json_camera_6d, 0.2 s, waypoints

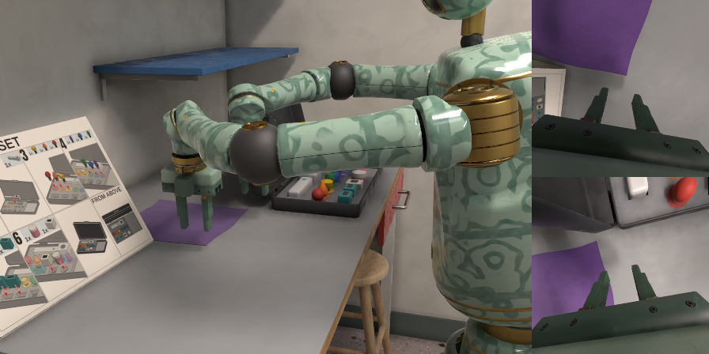R -25 27 1342, 9 88 47, 95 7 -31, 39. L -142 94 1174, 4 94 35, 95 7 -31, 41. Base. Camera 469, -1 -96 -27
{"right": {"position": [-0.025, 0.027, 1.342], "rotation": [0.304, -0.471, 0.828, 0.949, 0.071, -0.308], "gripper": 0.039}, "left": {"position": [-0.142, 0.094, 1.174], "rotation": [0.315, -0.345, 0.884, 0.948, 0.074, -0.309], "gripper": 0.041}, "base": [0.000, 0.000, 0.000]}

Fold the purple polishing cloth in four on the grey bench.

{"right": {"position": [-0.062, 0.046, 1.368], "rotation": [0.305, -0.477, 0.824, 0.949, 0.080, -0.306], "gripper": 0.039}, "left": {"position": [-0.135, 0.099, 1.209], "rotation": [0.315, -0.361, 0.878, 0.948, 0.084, -0.306], "gripper": 0.041}, "base": [0.000, 0.000, 0.000]}
